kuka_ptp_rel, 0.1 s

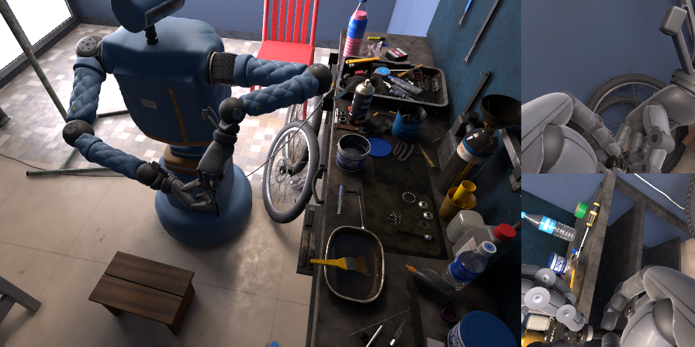R joints 81 -5 -89 71 -87 11 -92, 506 312 87, -42 91 3, 81 39 -44, 0, tips 16 37 107, 24 52 109, 6 45 63, -14 43 56. L joints 144 75 -121 127 83 -61 37, 505 306 139, 0 0 -100, -95 30 0, 11, tips 17 -32 123, 25 -60 125, 6 -59 124, -13 -41 63. Torso joints 215. Camera 1057 563 876, -63 -13 -76, -20 98 0

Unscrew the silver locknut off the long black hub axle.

L: PTP_REL {A1 -0.85, A2 -2.44, A3 0.78, A4 1.54, A5 -4.02, A6 -5.36, A7 13.11}
L: GRIP(0.0)
L: SET_thumb({thumb_x 0.0, thumb_y -2.2, thumb_z -0.1})
L: SET_index({index_x 0.0, index_y 0.9, index_z 0.1})
L: SET_ring({ring_x 0.2, ring_y 0.0, ring_z -3.2})
